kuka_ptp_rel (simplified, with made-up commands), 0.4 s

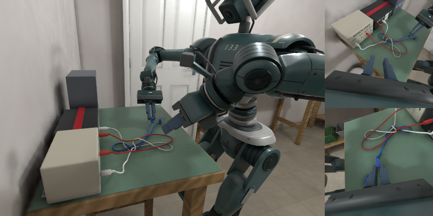R joints 87 60 -108 127 -85 32 -29, 361 -82 944, 9 70 -71, 100 -10 3, 10. L joints 99 89 -96 123 -65 53 -34, 410 260 1063, 35 -61 -71, -87 -48 -2, 26. Torso joints 417. Base. Camera 559 600 1238, -32 -89 -33, -95 32 5

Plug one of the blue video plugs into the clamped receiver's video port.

R: PTP_REL {A1 1.91, A2 0.62, A3 0.45, A4 -0.08, A5 1.32, A6 -0.88, A7 -14.12}
R: GRIP(0.2)
L: PTP_REL {A1 0.00, A2 -0.06, A3 0.03, A4 0.11, A5 -0.09, A6 -0.06, A7 0.21}
L: GRIP(32.6)
